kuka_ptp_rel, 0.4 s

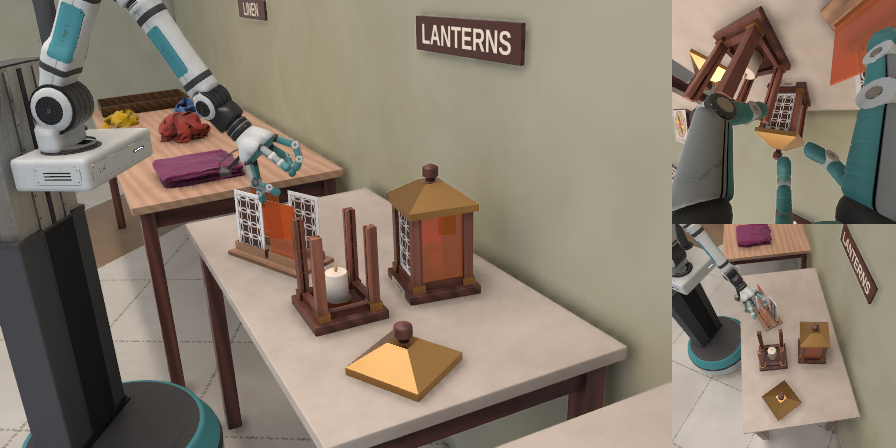R joints -4 18 132 28 -15 -74, 611 7 272, 68 -8 -73, 52 75 41, 56, tips 0 -44 145, 113 -37 129, 19 26 134, -19 26 134, -113 -37 129. Torso joints 756. Base. Camera 1069 -1438 730, -22 91 -36, 98 21 -7

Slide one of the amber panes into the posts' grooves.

PTP_REL {A1 0.63, A2 1.69, A3 -5.50, A4 -7.79, A5 19.87, A6 6.21}
GRIP(32.4)
SET_thumb({thumb_x 0.0, thumb_y 13.5, thumb_z -8.8})
SET_middle({middle_x -3.6, middle_y -6.0, middle_z 0.3})
SET_ring({ring_x 3.7, ring_y -5.6, ring_z 0.5})
